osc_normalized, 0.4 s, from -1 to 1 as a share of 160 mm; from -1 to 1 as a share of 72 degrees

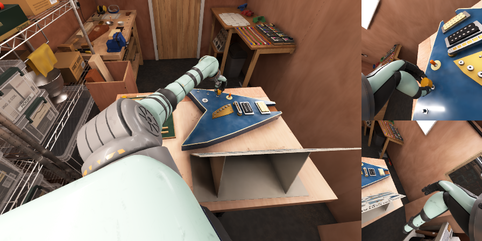R 340 38 574, 0 0 -100, 100 0 0, 81, tips 13 -10 103, 18 89 104, 3 90 105. L 544 552 78, -1 0 -100, -100 -9 1, 16, tips 13 -25 104, 20 -55 105, 5 -53 105. Base. Head 60 49. Camera 32 71 605, 32 57 -75, 87 -50 0

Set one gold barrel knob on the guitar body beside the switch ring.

[0.000, 0.000, 0.000, 0.000, 0.000, 0.000, -1.00, 0.000, 0.000, 0.000, 0.000, 0.000, 0.000, 0.000, 0.000, 0.000, -0.025, 0.001, -0.026, 0.000, 0.000, 0.000, 0.95, 0.000, 0.000, 0.000, 0.000, 0.000, 0.000, 0.000, 0.000, 0.000, 0.000, 0.000, 0.000, 0.000, 0.000]
